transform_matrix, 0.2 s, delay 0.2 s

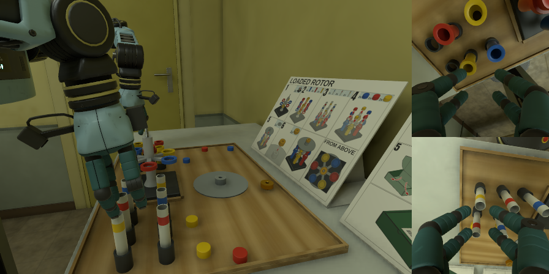R 393 -324 129, 14 2 -99, -13 99 0, 24, tips 19 -20 131, 19 20 131, -19 20 131, -19 -20 131. L 359 84 122, -11 6 -99, -50 -87 1, 37, tips 19 27 131, 19 -27 131, -19 -26 131, -19 26 131. Base. Camera 449 -638 301, 19 94 -28, 98 -21 -3
right matrix: -0.981 -0.135 0.137 0.393 -0.133 0.991 0.022 -0.324 -0.139 0.003 -0.990 0.129; gripper: 0.024; thumb: 0.019 -0.020 0.131; index: 0.019 0.020 0.131; middle: -0.019 0.020 0.131; ring: -0.019 -0.020 0.131
left matrix: 0.859 -0.498 -0.114 0.359 -0.495 -0.867 0.059 0.084 -0.129 0.006 -0.992 0.122; gripper: 0.037; thumb: 0.019 0.027 0.131; index: 0.019 -0.027 0.131; middle: -0.019 -0.026 0.131; ring: -0.019 0.026 0.131
base: 0.000 0.000 0.000

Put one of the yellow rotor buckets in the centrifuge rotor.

right matrix: -0.981 -0.135 0.137 0.393 -0.133 0.991 0.021 -0.324 -0.139 0.002 -0.990 0.129
left matrix: 0.861 -0.495 -0.119 0.359 -0.490 -0.869 0.067 0.108 -0.137 0.001 -0.991 0.103; index: 0.019 -0.027 0.130; middle: -0.019 -0.027 0.131
